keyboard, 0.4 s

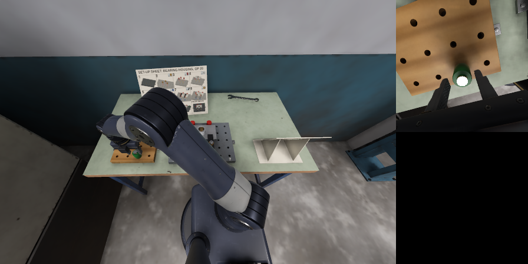R -324 617 301, 1 100 0, 100 -1 1, 49. Base. Head -1 55. Camera 694, 0 82 57, 100 0 0

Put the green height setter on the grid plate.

> a1 f15
